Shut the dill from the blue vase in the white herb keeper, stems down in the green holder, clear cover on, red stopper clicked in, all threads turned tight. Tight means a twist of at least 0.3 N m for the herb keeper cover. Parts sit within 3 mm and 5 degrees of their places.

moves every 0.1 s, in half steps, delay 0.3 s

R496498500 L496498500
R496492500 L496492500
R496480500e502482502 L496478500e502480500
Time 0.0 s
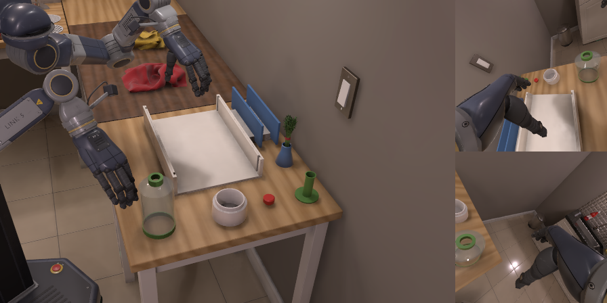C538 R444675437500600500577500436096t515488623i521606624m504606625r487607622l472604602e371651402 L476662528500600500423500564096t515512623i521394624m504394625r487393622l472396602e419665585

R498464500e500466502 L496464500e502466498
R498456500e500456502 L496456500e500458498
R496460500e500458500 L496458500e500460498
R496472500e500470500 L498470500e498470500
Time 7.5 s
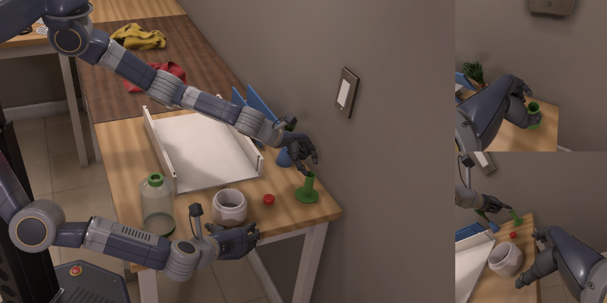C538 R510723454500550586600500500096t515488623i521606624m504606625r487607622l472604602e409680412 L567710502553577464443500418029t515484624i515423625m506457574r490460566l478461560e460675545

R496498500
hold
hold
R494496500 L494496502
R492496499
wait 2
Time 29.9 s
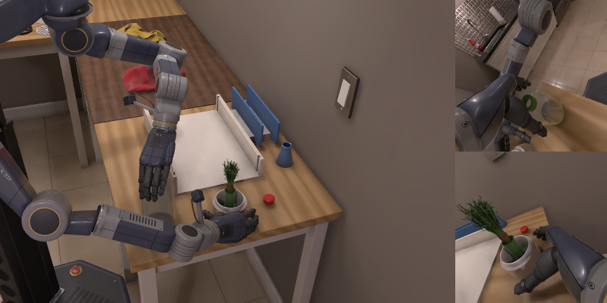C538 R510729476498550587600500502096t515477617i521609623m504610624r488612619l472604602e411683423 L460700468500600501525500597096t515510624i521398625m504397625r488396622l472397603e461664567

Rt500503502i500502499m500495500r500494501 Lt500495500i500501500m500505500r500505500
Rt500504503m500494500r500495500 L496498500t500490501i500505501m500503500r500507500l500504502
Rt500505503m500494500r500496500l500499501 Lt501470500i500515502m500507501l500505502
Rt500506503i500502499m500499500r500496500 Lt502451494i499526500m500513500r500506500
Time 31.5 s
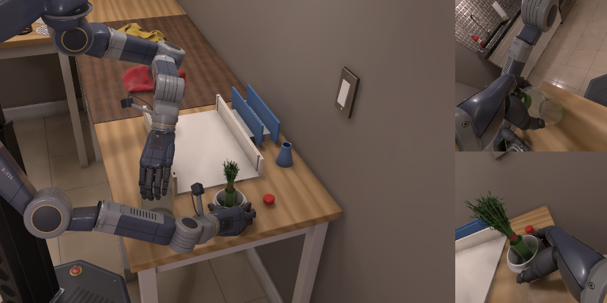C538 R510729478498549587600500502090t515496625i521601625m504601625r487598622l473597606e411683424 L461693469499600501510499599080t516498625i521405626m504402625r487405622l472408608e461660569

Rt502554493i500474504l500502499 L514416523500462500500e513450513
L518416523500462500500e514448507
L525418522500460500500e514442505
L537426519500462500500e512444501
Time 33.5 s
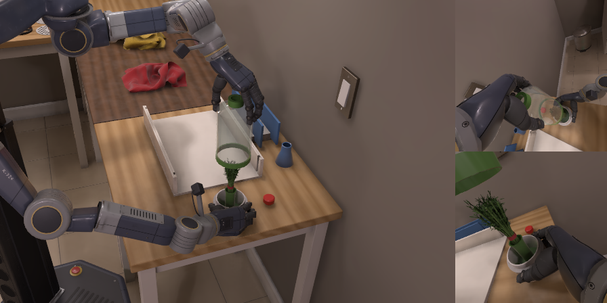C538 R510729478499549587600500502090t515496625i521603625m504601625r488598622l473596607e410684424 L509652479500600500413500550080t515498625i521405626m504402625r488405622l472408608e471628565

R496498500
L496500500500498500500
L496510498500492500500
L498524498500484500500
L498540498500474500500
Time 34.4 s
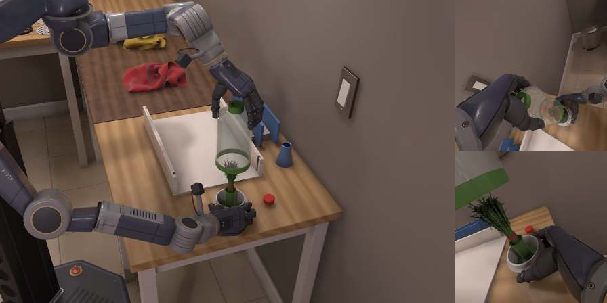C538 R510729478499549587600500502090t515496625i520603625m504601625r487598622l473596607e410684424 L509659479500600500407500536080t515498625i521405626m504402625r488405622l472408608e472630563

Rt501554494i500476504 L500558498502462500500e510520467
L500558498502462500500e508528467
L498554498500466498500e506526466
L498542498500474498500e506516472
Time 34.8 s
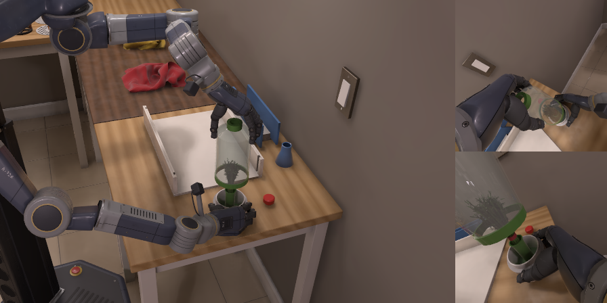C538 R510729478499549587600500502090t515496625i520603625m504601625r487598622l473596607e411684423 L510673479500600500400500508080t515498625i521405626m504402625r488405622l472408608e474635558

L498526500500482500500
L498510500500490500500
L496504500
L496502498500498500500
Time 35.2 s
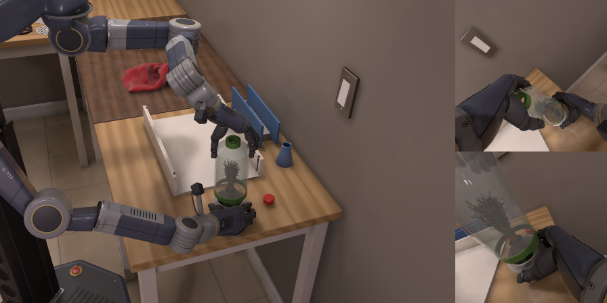C538 R510729478499549587600500502090t515496625i520603625m504601625r487598622l473596607e410684423 L510683478500600500401500485080t515498625i521405626m504402625r488405622l472408608e475639552

hold
hold
L498496500
Lt503448489i498530498m501517499r501508500
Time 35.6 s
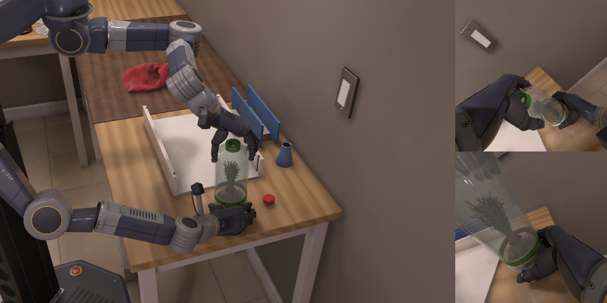C538 R510729478499549587600500502090t515496625i520603625m504601625r487598622l473596607e411684423 L510685478500600500402500482080t515498625i521405626m504402625r488405622l472408608e475640552

hold
L498502500502500500500
L498512502
L498518502
L498518500
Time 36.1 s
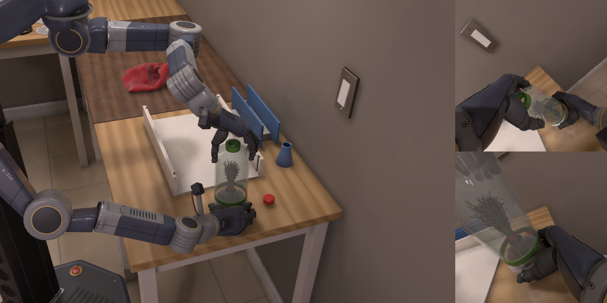C538 R510729478499549587600500502090t515496625i520603625m504601625r487598622l473596607e410684423 L510685478500600500402500482080t516498625i521405625m504402625r488405622l472408608e475639551

L498514500
hold
hold
hold
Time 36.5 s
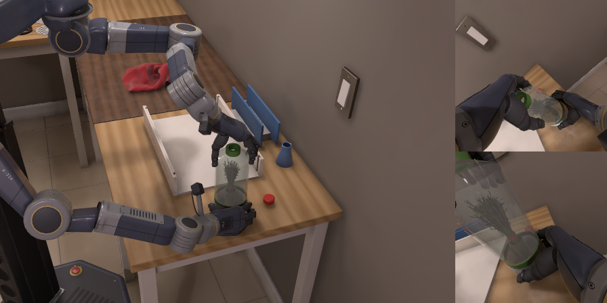C538 R510729478499549587600500502090t515496625i520603625m504601625r487598622l473596607e411684423 L510689479500600501402500482080t516498625i521405625m504402625r487405622l472408608e475642552

Rt500554494i500477504m501479500 L494500498502534498500t500473499i499515501m501509500r501504500
L492500499502570498500t501500500i500500501m500501500r500501500e482496563
L490502503500590500500t500501500i500499500m500499500r500499500l500499500e472492580
L492502505498598500500e466488584
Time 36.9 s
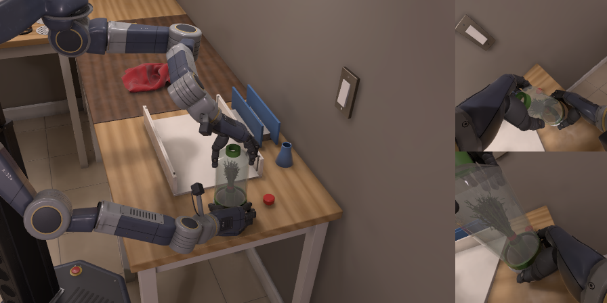C538 R510729478499549587600500502090t515496625i520603625m504601625r487598622l473596607e411684423 L510689478500600501400500491080t516499625i521405625m504402625r487405622l472408608e474642554

L492500503498594500500i500499500l500498500e469486568
L494498504498586500500t499492501i500504501m501503500r500501500e475496548
L494498506500580500500t499484500i500508501m501506500r500502500
L497498508500578498500t499475499i500512501m500508500r500503500
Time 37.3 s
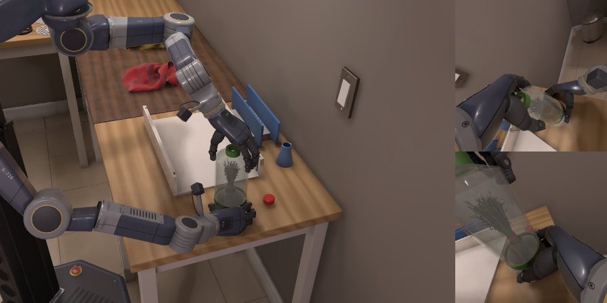C538 R510729478499549587600500501090t515496625i521603625m504601625r487598622l473596607e411683424 L509690479500600501418500557085t516501624i521402625m503400625r487404622l472406607e468639571

L500498506498580500500t498474499i500512501m500508500r501504500
L500498506498580500500t498480500i500509501m500506500r501503500
L500498506500584500500t497487500i500506501m500504500
L502500504500592500500t496491501i500504501m500503501r500502500
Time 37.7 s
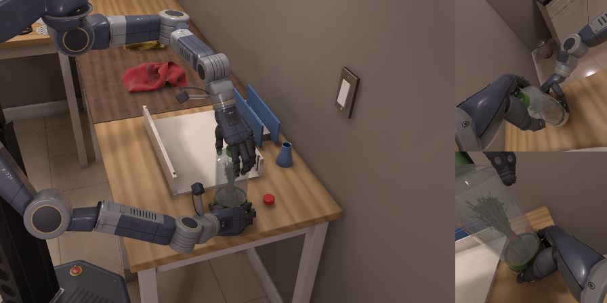C538 R510729478499549587600500501090t515496625i521603625m504601625r487598622l473596607e411683424 L508690481501600501464500593080t518498625i521404626m504401625r487405621l472406607e465642574

L502500504500602502500t498495500i500502500m500502500r500501500
L502500506500612502500t500499500i500501500m500501500r500501500
R496498500500500498500 L502500504500598502500t500501500i500499500m500499500r500499500l500499500e539472399
L500498500500554502500t499502500i500498500m500498500r500497500l500498499
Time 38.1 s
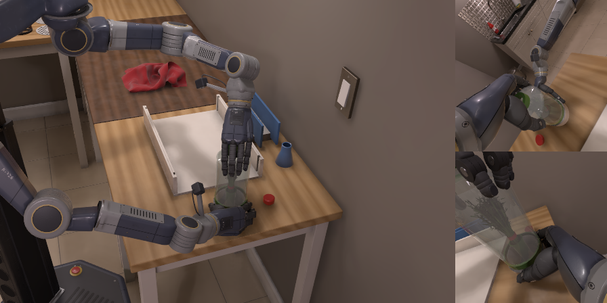C538 R510729478499549587600501501090t515496625i520603625m504601625r487598622l473596607e411683424 L509690482501600500531500595082t518500625i522404626m504401625r487405621l472406607e470646563

R496498500 L496496498500500500500t498502500i500497500m500496500r500495500l500496498
L492498499502444500500t499506500i500495500m500494500r500493500l500493497
L492498499502406500500t498512498i500493499m500495500r500491500l499490495e466524586
L492498495500394500500t498509498r500494500l500493496e462514586
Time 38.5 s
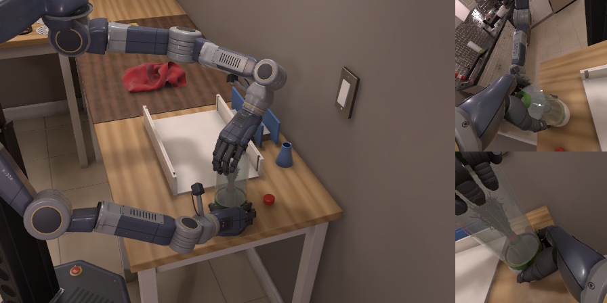C538 R510729478499549587600500501090t515496625i521603625m504601625r487598622l473596607e410683424 L510690482501600498566501575088t518503624i522401625m504399625r487401621l472405607e474643552

L492498493500398500500t498504499l500496498e467502568
L495498492500406500500t499500500i499500500e474490552
L497498490498414500500e486480533
L497498492498416500500e491504511
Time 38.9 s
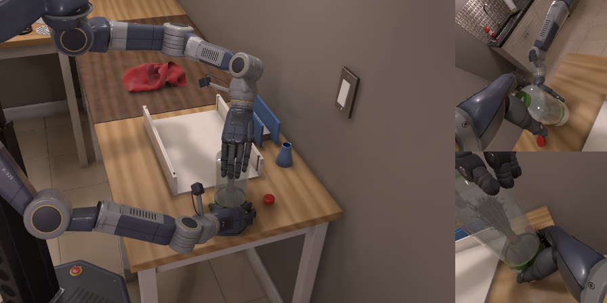C538 R510729478499549587600500501090t515496625i521603625m504601625r487598622l473596607e411683424 L509690482501600501499499600096t516513623i522394624m504394625r487393621l472396603e467646570

L497498492500416500500e495548486
L499498492500414498500e497586458
L501498492500404500500e501592430
Ri501478504m500478500r501491501 L502500494502394500500t499497501i500502501m500503500r500503500l500502501e516556415
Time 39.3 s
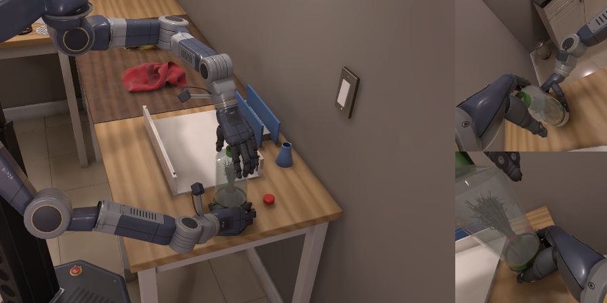C538 R510729478499549587600500501090t515496625i521603625m504601625r487598622l473596607e411683424 L509690480501600500440500580096t516513623i521394624m504394625r487393621l472396602e464648573

L504500496502388500500t499489501i500510501m500511500r500511500l500508504
L504500496502390500500t500491502i500504501m500503500r500506500l500503502
L502500498502424500500t500498500i500501500m500501500r500501500l500498499e525492426
Lt500495501i500503500m500502500r500503500l500502501
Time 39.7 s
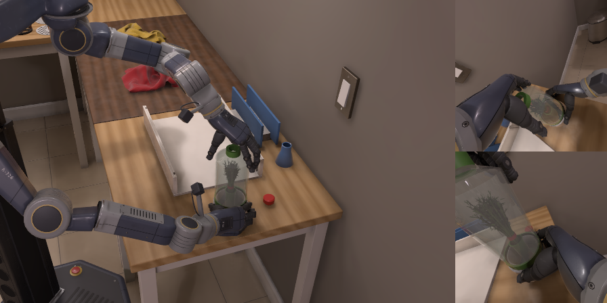C538 R510729478499549587600500501090t515496625i521603625m504601626r488598622l473596607e411683424 L510690479500600500401500516095t515508624i521399625m504399625r487398622l472399604e466661557

L496498502502494500500t501474501i500515502m500510500
L496500502502502500500t500498500i500504500m500505500l500502501
L496500502502526500500t500486501i500507501m500506500r500503500l501503501
L494500502502560500500t500465498i499518501m500511500
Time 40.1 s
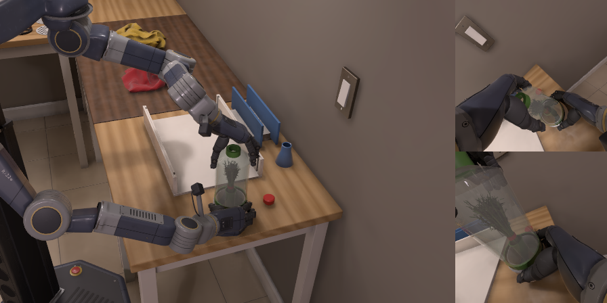C538 R510729478499549587600500501090t515496625i521603625m504601626r488598622l473596607e410684423 L511690479500600500402500482083t515500625i521404626m504401625r487403621l472402606e470660548

L490500503500588502500t501449493i499525501m500514500e475502576
L490500505500604502500t500454494i499523501r501507501e470498582
L492500505500606500500t499457494m501515500l500502501e473486574
L494500506498600500500t499460495e480482555
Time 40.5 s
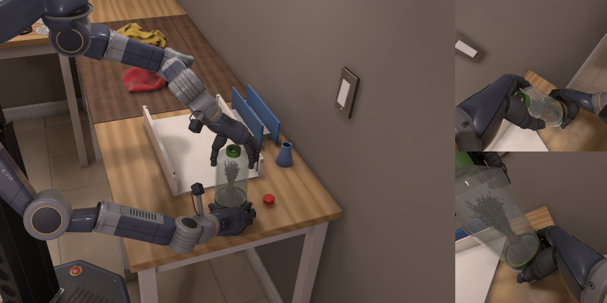C538 R510729478499549587600500501090t515496625i521603625m504601626r488598622l473596607e410683424 L510690479500600501402500522080t517498625i521405626m503402625r487405621l473405607e466660558

L496500506498596502500t498460495
L498500506500594502500r501506500
L500500506500592500500t497460495i499522501
L500500506500594500500
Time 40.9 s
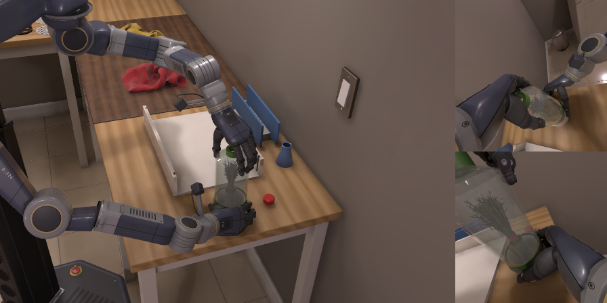C538 R510729478499549587600500501090t515496625i521603625m504601626r488598622l473596607e411683424 L508690480501600501444500583080t517498625i521405626m503402625r487405622l473407608e462658570

L500502506500600502500m501514500
L502502504500606502500t497476499i500513501m501508500r500504500e545468427
Rt501553494i499479504m500478499 L504502504500612500500t499496500i500502500m500502500r500501500
L502500502500598500500t500501500i500499500m500499500r500499500l500499500
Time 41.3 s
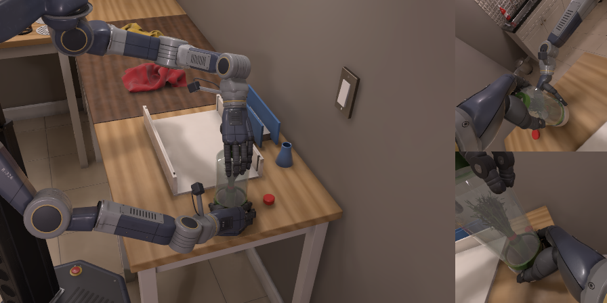C538 R510729478499549587600500501090t515496625i521603625m504601626r488598622l473596607e411683424 L509690482501600500511500599080t517499625i521405626m504402625r487405622l473407608e466656564

L500498500500556502500t499502500i499498500m500498500r500497500l500498499
L498498498t499502501i499498501m500496500r500496500l500496498
Lt498505500i500497500m500494500r500491500l500493497
Lt497508498i500493498m500494500l500490495
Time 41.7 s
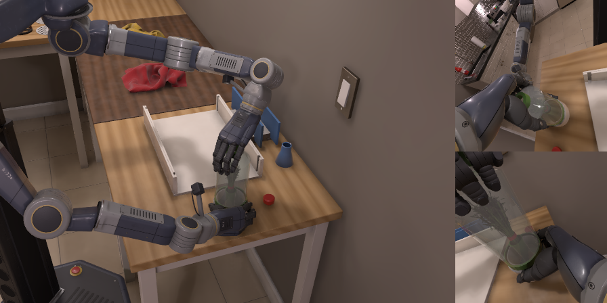C538 R510729478499549587600500501091t515496625i521603625m504601626r488598622l473596607e411683424 L510690483500600498569501572085t519502625i521403626m504401625r487404621l473406607e473649549

Lt497508497i500494498r500493500
Lt497507497i500493497l499494497
Lt499502499
Li500499499
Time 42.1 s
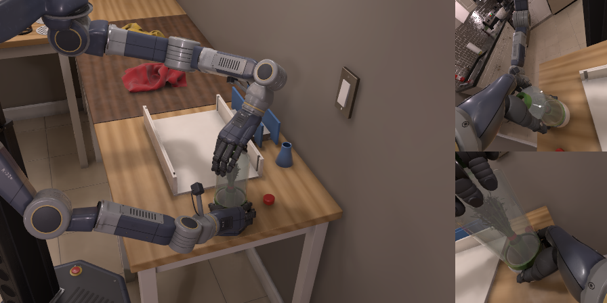C538 R510729478499549587600500501091t515496625i521603625m504601626r488598622l473596607e410683424 L510690482500600499570501572096t516510624i521397625m504394625r487395622l473400604e474649548

hold
L496498500
Li500497499
Li500496499
hold
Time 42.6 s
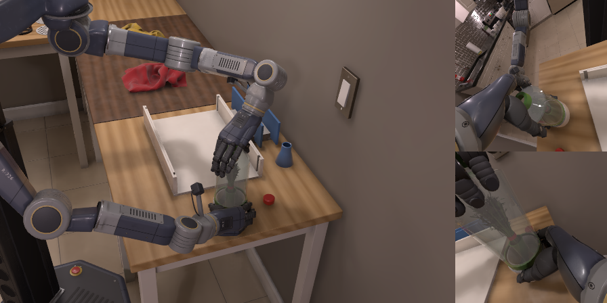C538 R510729478499549587600500501091t515496625i521603625m504601626r488598622l473596607e410683424 L509690482500600499570501572096t515512623i521397625m504394625r487393622l472395602e474649548

Li500499499
hold
hold
hold
hold
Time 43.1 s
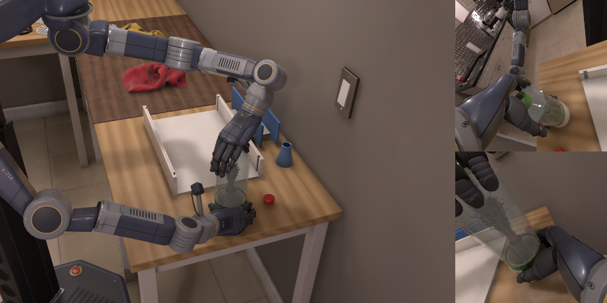C538 R510729478499549587600500501091t515496625i521603625m504601626r488598622l473596607e410683424 L510690482500600499570501572096t515512623i521394624m504394625r487393622l472395602e474649548

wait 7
L496500498502454498500e485514543
L494500496502408498500
L492498495500392500500e456538589
L492498493498392500500e459528573
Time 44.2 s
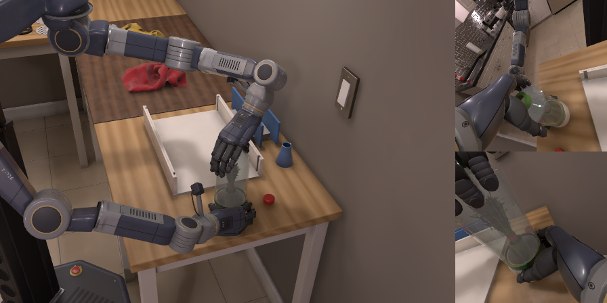C538 R510729478499549587600500501091t515496625i521603625m504601626r488598622l473596607e410683424 L510690482501600500560500580096t515512623i521394623m504394625r487393622l472395602e472650552

L495498492498396500500e464524554
L495498490498400498500e469546518
L497498490500402498500e477556490
L499496492500402500500e492538477
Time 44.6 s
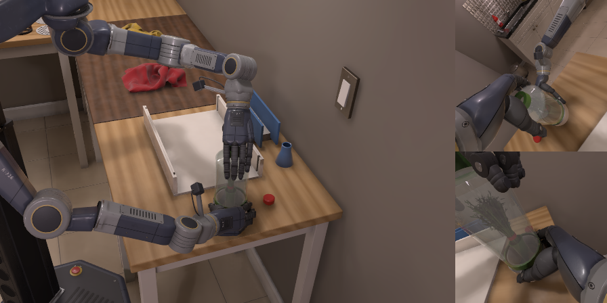C538 R510729478499549587600500501091t515496625i521603625m504601626r488598622l473596607e410683424 L509690481501600501475500597096t515512623i521394623m504394625r487393622l472395602e464656568

L501498492500402500500e506518468
Ri501480504r500491501 L502500494500398500500e519506451
L502498494500394500500t500489502i500511502m500506500r500506500l500504502
L504498496502390498500m500511500r500512500l500508504
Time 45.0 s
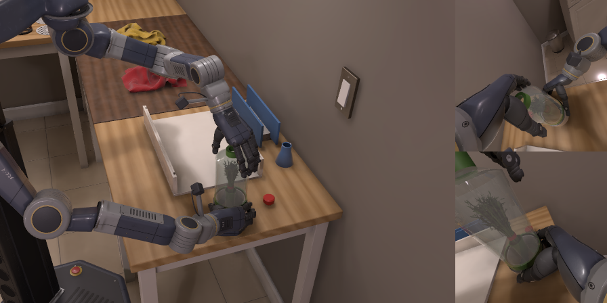C538 R510729478499549587600500501091t515496625i521603625m504601626r488598622l473596607e410683424 L509690480500600501422500563096t515512623i521394623m504394625r487393622l472395602e461665565

L504500496502402498500t500488502i500508502m500502500r500509500l500506503e532490412
L500498498502444500500t501473501i500514502m500505501r500505500l500504502
L496498502504482500500t502460497i499521501m500509501r500503500l500503502
L496498504502496500500t503457494i499525500m500511500r501507501
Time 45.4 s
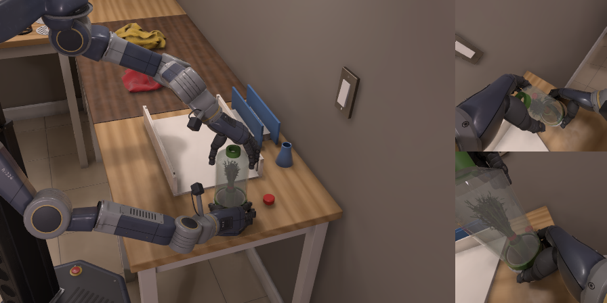C538 R510729478499549587600500501091t515496625i521603625m504601626r487598622l473596607e410683424 L511690479501600500400501491085t515502624i521404625m504401625r487403622l472402606e467665549

L496500504500508500500t502460495
L496500502500540500500t501462495i498524500
L494500502502572500500t499466496i498522500m501509500r501505500
L492500503502596500500t497468497i498520500m501508500e474500578
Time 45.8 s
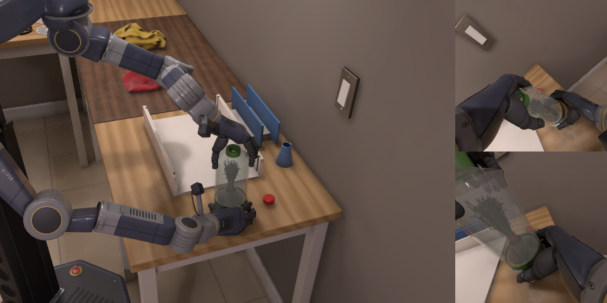C538 R510729478499549587600500501091t515496625i521603625m504601626r487598622l473596607e410684423 L510690479500600500401501485080t517497625i522405626m504401626r487404622l472406608e468664547

L490500505500608500500t497473499i499515501m501506501r501504500e470496580
L491500507498608500500t496478499i499513501m501504500e473494564
L494500506498602500500t496484500i499510501m501503500r501503500
L498500506500600500500t496485500
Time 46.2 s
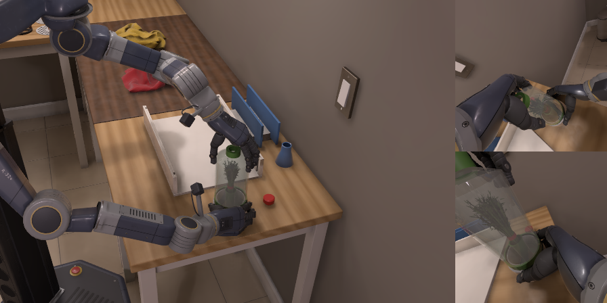C538 R510729478499549587600500501091t515496625i521603625m504601626r487598622l473596607e410683424 L509690479501600501412500548080t517498625i522405625m504401625r487405622l472407608e463665562

L498500506500600500500t496486500i499509501m500503500
L499500508498602502500t496486500m500502500
L499500508500604502500t496487500
L502500506500608500500t497491501i499506501m500501501r500502500l500499500
